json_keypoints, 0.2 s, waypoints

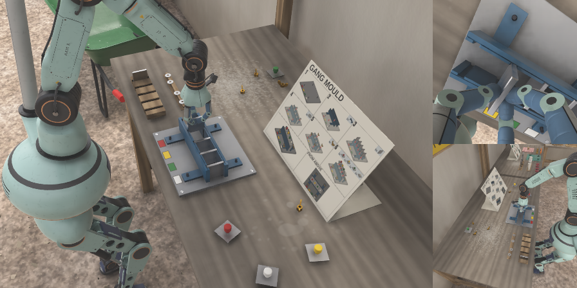R 348 -133 112, 1 6 -100, -12 -99 -6, 4, tips 0 -13 145, 5 6 143, -6 6 143. Base. Camera -124 -1120 1076, 35 62 -70, 87 -49 0
{"arm": {"points": [347.2, -140.1, 231.6, 349.6, -121.5, 112.5, 346.8, -144.9, 111.2], "thumb": [0.0, -13.3, 145.4], "index": [5.1, 5.6, 143.4], "middle": [-6.3, 5.6, 143.1]}, "base": [0.0, 0.0, 0.000]}

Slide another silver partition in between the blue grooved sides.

{"arm": {"points": [347.0, -139.9, 210.2, 349.2, -123.0, 91.0, 346.8, -142.8, 89.8], "thumb": [0.0, 0.2, 138.3], "index": [-5.6, -3.2, 135.6], "middle": [4.3, -2.5, 135.8]}}
